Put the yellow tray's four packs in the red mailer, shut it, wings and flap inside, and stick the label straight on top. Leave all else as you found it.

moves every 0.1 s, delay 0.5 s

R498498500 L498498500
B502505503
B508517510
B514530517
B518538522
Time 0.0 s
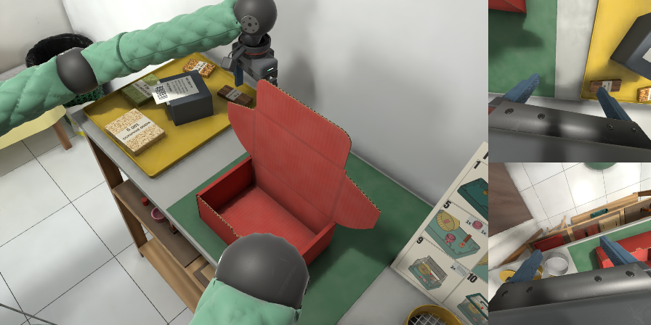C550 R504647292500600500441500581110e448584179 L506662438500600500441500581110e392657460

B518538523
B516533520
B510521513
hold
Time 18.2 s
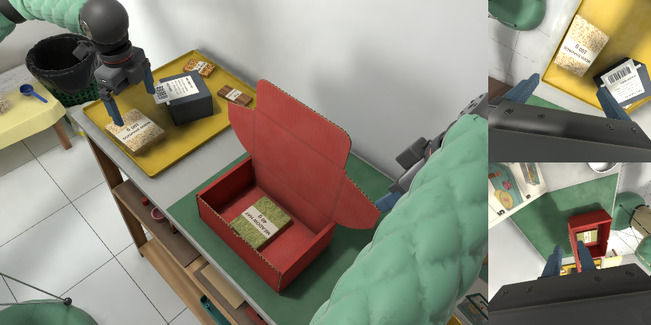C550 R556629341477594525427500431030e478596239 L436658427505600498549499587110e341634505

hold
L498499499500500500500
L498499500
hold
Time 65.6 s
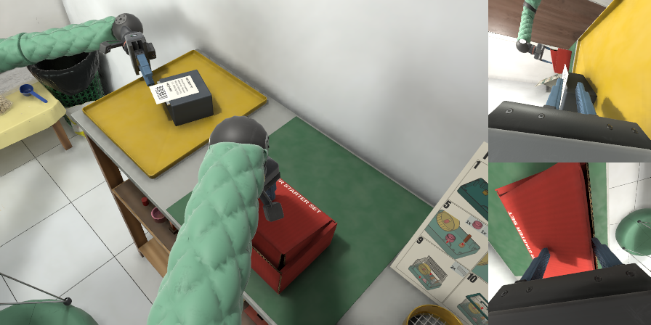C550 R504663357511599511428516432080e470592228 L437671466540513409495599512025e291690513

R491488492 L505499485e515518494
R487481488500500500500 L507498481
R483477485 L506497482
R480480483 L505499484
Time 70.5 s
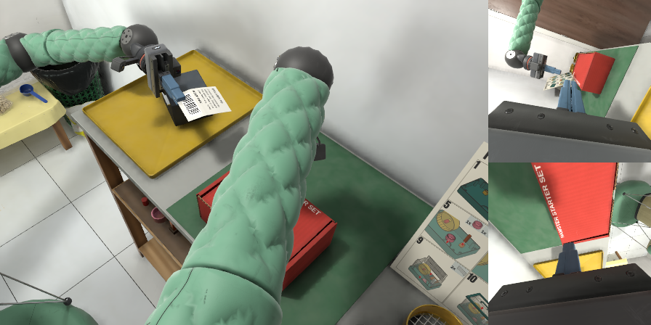C550 R511644376482597519427500431000e475584247 L468644412553509416488599503000e329677509

L519503458498496501500e533468485
L519504460498496501500
L520504461498495501500
L519504464498495501500
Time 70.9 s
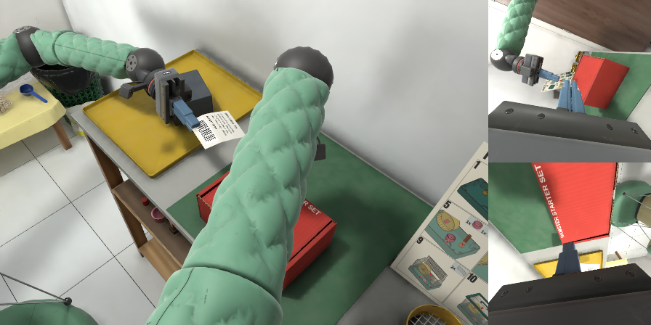C550 R511644377482597519427500431000e475584248 L477646394559508420486599499000e341669506

L515503475
L510502483500498501500
L504501493
L500498499500499500500
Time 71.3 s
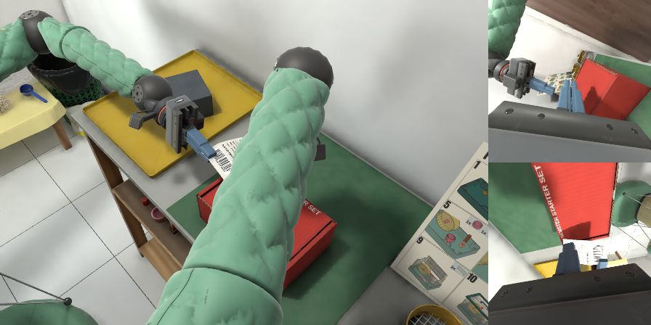C550 R511644377482597518427500431000e475584248 L487649374564506424484599494000e359646497

hold
hold
L498498499
hold
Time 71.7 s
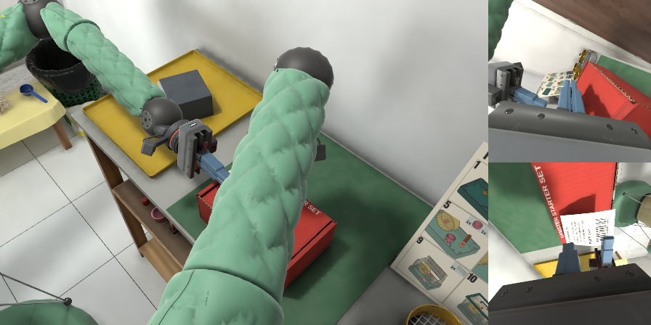C550 R511644376482597519427500431000e475584248 L494651364567505426483598492000e365636492

L498498498
R499498500 L497497498
hold
hold
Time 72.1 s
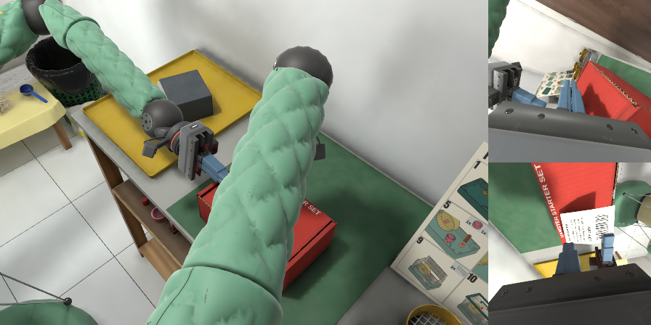C550 R510644377482597519427500431000e475584248 L494651364568505427483598492000e366634491

hold
R498506500 L499504500
R498514500 L499509500
R499520500 L499512500
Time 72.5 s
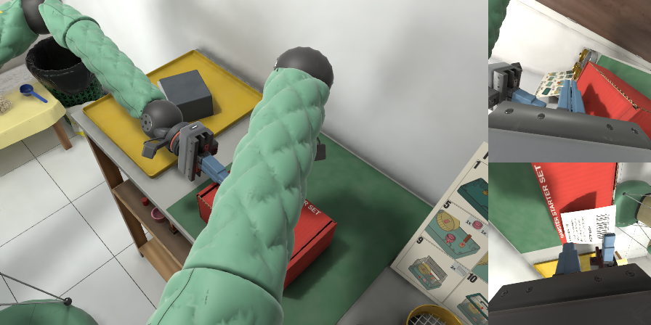C550 R511644377482597519427500431000e475584248 L494650363568505427483598492000e366632491

R499522500 L498513500500500499500
R498522500 L498513499
R497521500 L498512499
R497521500 L498511500
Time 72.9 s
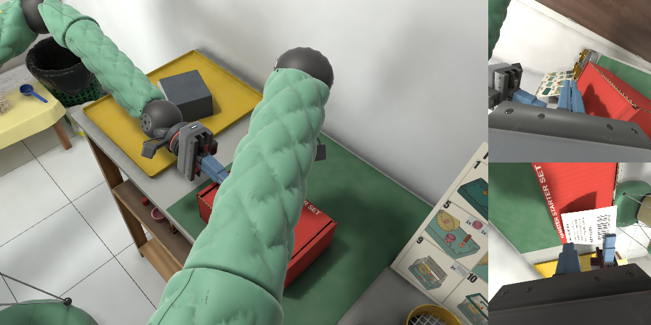C550 R511645377482597519427500431000e475584248 L494651363568505427483598492000e366633491

R498521500 L498509500
R499516500 L499504500
R499512500
R498509499 L498498499
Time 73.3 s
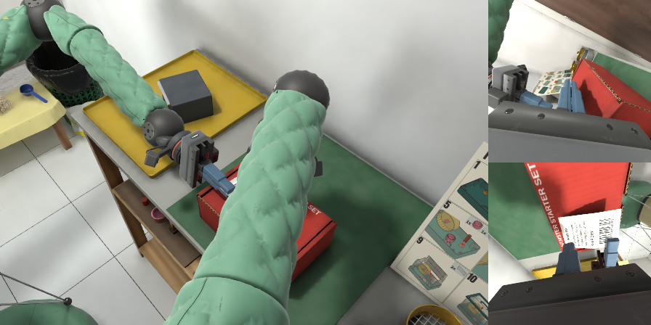C550 R511656377482597518427499431000e477588248 L494658364568505427484598492000e367640491

R498507499
R499505500
R499505500
hold
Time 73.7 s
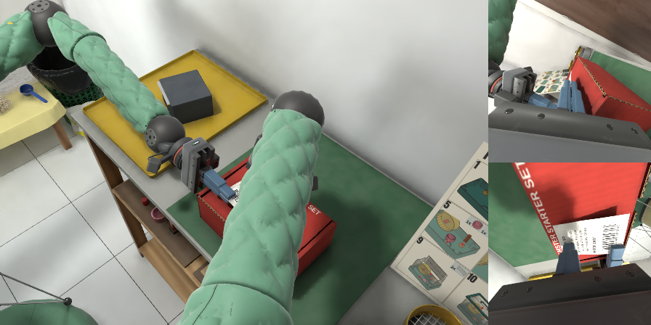C550 R510664377482597519427500431000e479590248 L494662364568505427484598492000e367643492

hold
L498497499500501500513
hold
hold
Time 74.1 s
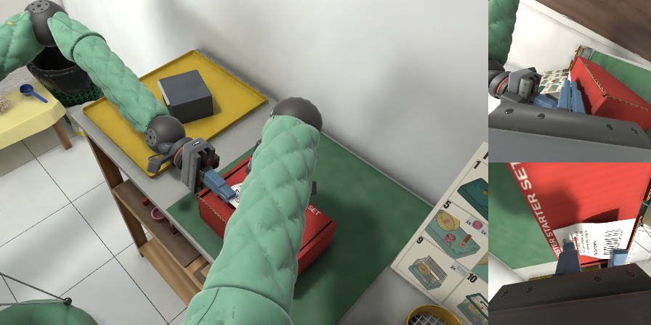C550 R510666376482597519427500431000e479591248 L494662364568505427484598492000e367643492

L498497500
hold
L498496501
L493496505
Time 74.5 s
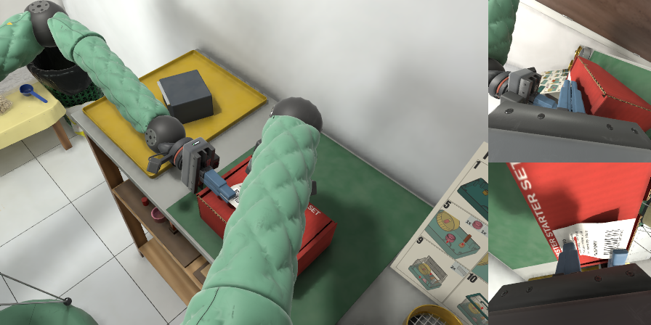C550 R510666376482597519427500431000e479591248 L494662364568505427484598492000e367643492

L488497511
L484496516
L482495518
L479490521
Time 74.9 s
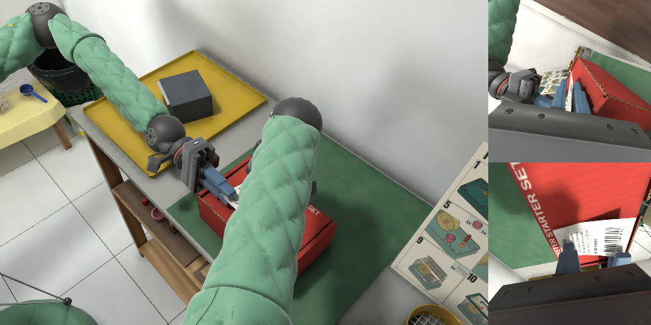C550 R510667376482597519427500431000e479591248 L494661364567505426484598492013e367644492

R499504500 L476484523
R499497500 L476478524
R497490499 L476477524
R490487492 L475475524
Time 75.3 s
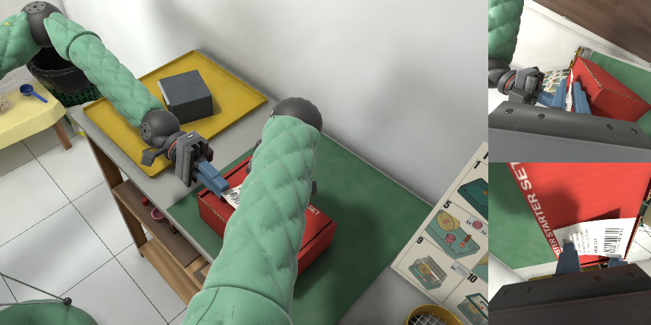C550 R510667376482597519427500431000e479591248 L490660368567505426484598492013e362645495

R482489485 L475475523
R482497485 L481481516e481513509
R486506489 L488488511
R493511494 L495494505
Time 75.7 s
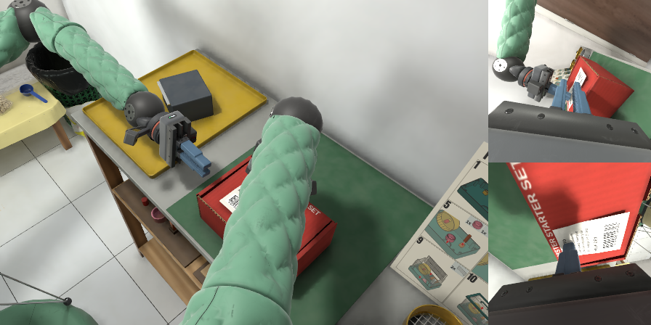C550 R510666376482597518427499431000e479591248 L480655378568505426484598492013e349646503

R498510498 L498498502
R498506500
hold
hold
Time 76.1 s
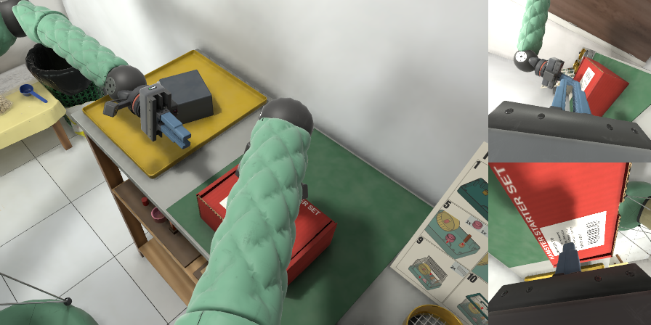C550 R505663372482597519427500432000e477592241 L471645388568505426484598492013e337646508

R498501500
R498495500
R496488498
R489486491
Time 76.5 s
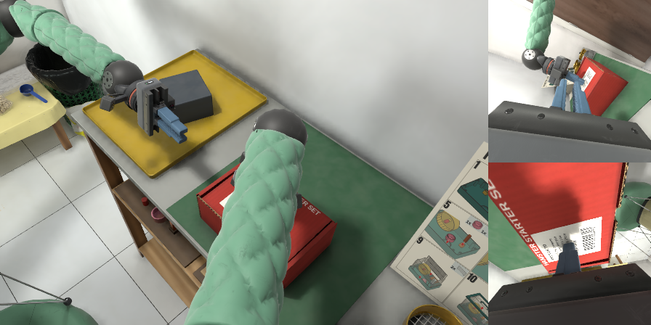C550 R504667370482597519427500431000e477593240 L470644389567505426484598492013e335647509

R482491485
R482500485
R487507489
R493510495
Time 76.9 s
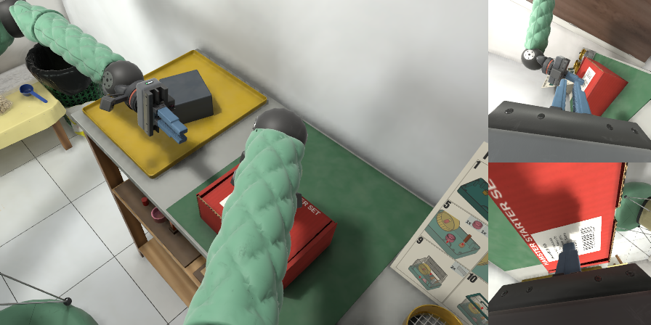C550 R504666370482597519427500431000e477593240 L470645389567505426484598492013e335647509

R497510499
hold
R499502500
hold
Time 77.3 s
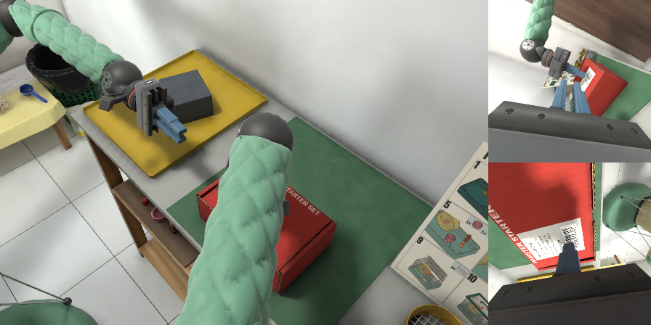C550 R497664364482597519427500431000e474595233 L470644389567505426484598492013e335647509

hold
hold
hold
L499499500
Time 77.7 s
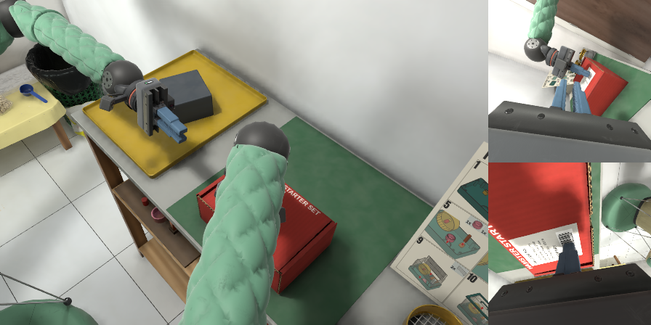C550 R497667364482597519427500431000e475597232 L470644389567505426484598492013e335647509

hold
hold
L499498500
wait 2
R499494500500500500540 L496495503500500500540
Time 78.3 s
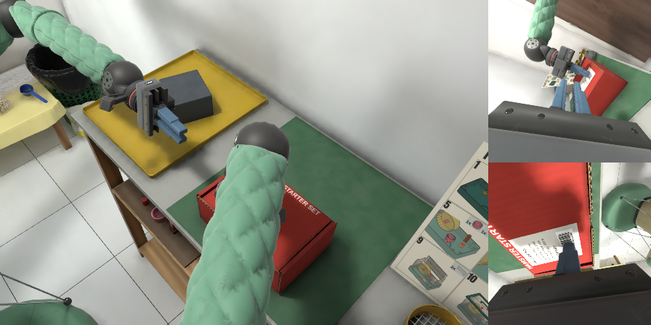C550 R497667364482597519427500431000e475597232 L470645389567505426484598492013e335647509

R499485500 L494492505500500500540
R499471498 L492489506500500499540
R500463494 L491488507500500499526
R503461486 L491488508
R507464477 L492488507
R511467468 L494490506
R512472464 L495492504
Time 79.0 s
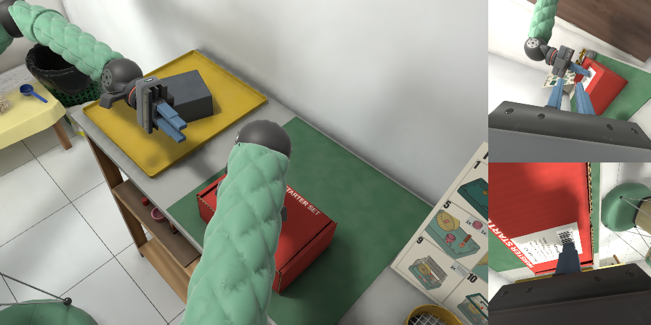C550 R497665364482596519427500431008e474596231 L469643391567505426484598492034e334647510

R513474464
R511476468 L498497501
R507482477
R504488486
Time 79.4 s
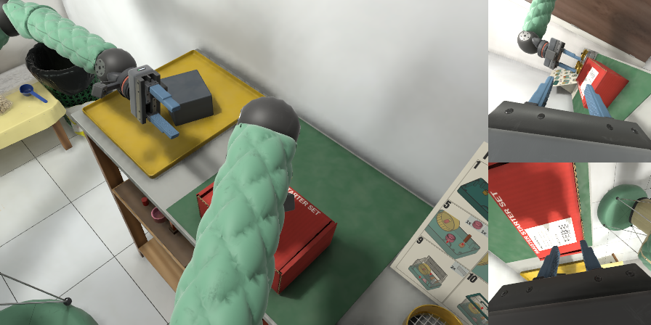C550 R499649357482597519427500431040e470595226 L466639394567505426484598492060e330647511

R501494494
R499497498
hold
hold
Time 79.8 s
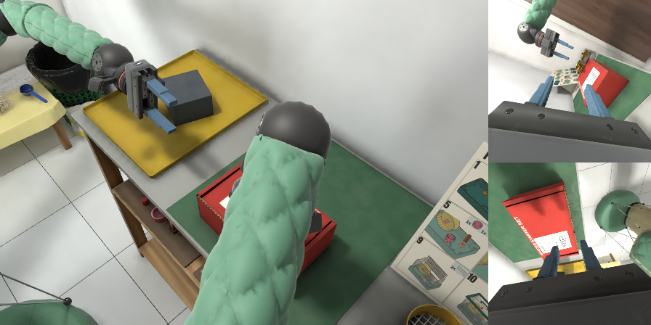C550 R505637341482596519427500431040e466603214 L465637395567505426484598492060e328648511

hold
hold
hold
hold
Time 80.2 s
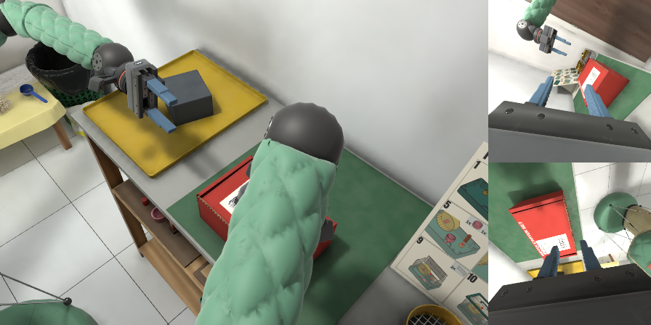C550 R506635339482597519427500431040e466603214 L465637395567505426484598492060e328648511

hold
hold
hold
hold
